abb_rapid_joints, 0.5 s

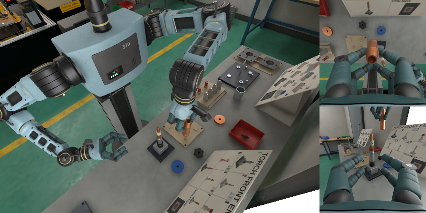R joints -62 42 13 125 -30 49 144, 281 -180 155, 53 85 0, 85 -53 0, 40, tips 19 -28 131, 19 28 131, -19 28 131, -19 -28 131. L joints 108 17 -96 93 -73 88 -16, 439 3 288, 0 -1 -100, 0 -100 1, 18, tips 19 16 130, 19 -18 131, -19 -5 126, -19 5 126. Torso joints 760. Base. Camera 621 -243 782, -47 39 -79, 70 72 -6
T_ROB_R: MoveAbsJ [-62.1,41.5,13.2,125.3,-29.9,48.5,144.0], vmax, fine, tool0;
T_ROB_R: g_MoveTo 39.6;
T_ROB_R: Set_thumb [18.6,-28.0,131.3];
T_ROB_R: Set_index [18.6,27.7,130.7];
T_ROB_R: Set_middle [-18.6,27.9,130.8];
T_ROB_R: Set_ring [-18.6,-28.0,130.9];
T_ROB_L: MoveAbsJ [107.8,17.3,-96.1,92.8,-73.3,88.2,-15.6], vmax, fine, tool0;
T_ROB_L: g_MoveTo 17.6;
T_ROB_L: Set_thumb [18.6,15.9,129.9];
T_ROB_L: Set_index [18.6,-17.9,130.5];
T_ROB_L: Set_middle [-18.6,-4.9,126.0];
T_ROB_L: Set_ring [-18.6,4.8,126.2];
Set_torso [760.1];
Set_base [0.0,0.0,0.0];

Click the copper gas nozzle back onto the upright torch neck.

T_ROB_R: MoveAbsJ [-61.9,41.6,13.0,125.3,-30.0,48.4,144.0], vmax, fine, tool0;
T_ROB_R: g_MoveTo 39.7;
T_ROB_R: Set_index [18.6,27.8,130.6];
T_ROB_R: Set_middle [-18.6,28.7,130.9];
T_ROB_R: Set_ring [-18.6,-28.6,131.0];
T_ROB_L: MoveAbsJ [111.6,11.3,-93.0,104.9,-69.0,85.9,2.1], vmax, fine, tool0;
T_ROB_L: g_MoveTo 2.9;
T_ROB_L: Set_thumb [18.6,-11.5,115.1];
T_ROB_L: Set_index [18.6,23.1,102.6];
T_ROB_L: Set_middle [-18.6,20.8,107.1];
T_ROB_L: Set_ring [-18.6,-21.7,106.3];
Set_base [0.0,0.1,0.0];
